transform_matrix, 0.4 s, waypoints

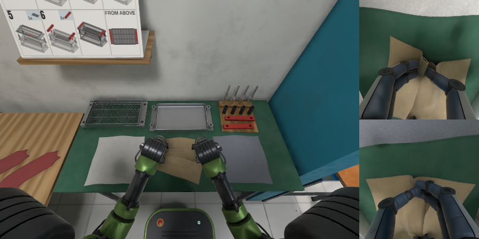R 402 -100 818, -1 0 -100, -100 2 1, 0, tips 0 -5 141, 12 1 143, -12 -2 144. L 408 90 814, -3 0 -100, 100 -3 -3, 4, tips 0 13 142, 12 -8 144, -12 -7 144. Base. Head 0 55. Camera 103 0 1573, 57 0 -82, 0 -100 0
right matrix: -0.024 -1.000 -0.014 0.402 -1.000 0.024 0.000 -0.100 0.000 0.014 -1.000 0.818; gripper: 0.000; thumb: 0.000 -0.005 0.141; index: 0.012 0.001 0.143; middle: -0.012 -0.002 0.144
left matrix: 0.029 0.999 -0.028 0.408 1.000 -0.029 -0.001 0.090 -0.002 -0.028 -1.000 0.814; gripper: 0.004; thumb: 0.000 0.013 0.142; index: 0.012 -0.008 0.144; middle: -0.012 -0.007 0.144
base: 0.000 0.000 0.000
head: -0.001 0.959

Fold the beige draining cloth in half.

right matrix: -0.024 -1.000 -0.015 0.402 -1.000 0.024 0.000 -0.099 0.000 0.015 -1.000 0.821; thumb: 0.000 0.007 0.135; index: 0.012 -0.007 0.139; middle: -0.012 -0.014 0.137
left matrix: 0.029 0.999 -0.031 0.408 1.000 -0.029 0.000 0.091 0.000 -0.031 -1.000 0.811; gripper: 0.014; thumb: 0.000 0.020 0.145; index: 0.012 -0.011 0.146; middle: -0.012 -0.010 0.146
